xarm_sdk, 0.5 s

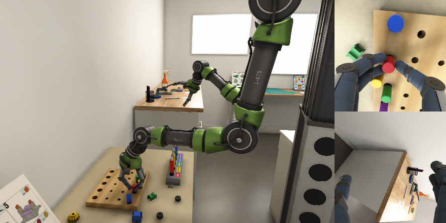R 569 -374 320, 80 -25 -54, 52 -16 84, 126, tips 0 -75 146, 12 74 147, -12 74 147. L 520 253 52, -6 -2 -100, 95 32 -6, 15, tips 0 16 145, 12 -16 147, -12 -16 147. Base. Camera 73 888 594, 40 -87 -28, -91 -42 0
right.set_servo_cartesian([568.8, -373.7, 320.2, 123.0, -0.1, 72.7])
right.set_gripper_position(850)
right.move_thumb(0.0, -74.9, 145.6)
right.move_index(11.5, 73.7, 146.7)
right.move_middle(-11.5, 73.7, 146.7)
left.set_servo_cartesian([520.1, 252.9, 52.4, -176.5, -0.2, 108.6])
left.set_gripper_position(103)
left.move_thumb(0.0, 16.4, 145.3)
left.move_index(11.5, -15.8, 146.7)
left.move_middle(-11.5, -16.3, 146.5)
base.move(0.0, 0.0, 0.0)

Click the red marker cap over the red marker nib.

right.set_servo_cartesian([568.8, -373.8, 320.2, 123.0, -0.1, 72.7])
right.move_index(11.5, 73.6, 146.8)
right.move_middle(-11.5, 73.6, 146.8)
left.set_servo_cartesian([520.2, 252.4, 44.7, -176.6, -0.1, 108.6])
left.set_gripper_position(0)
left.move_thumb(0.0, 2.8, 139.1)
left.move_index(11.5, -5.0, 142.7)
left.move_middle(-11.5, -5.1, 142.5)
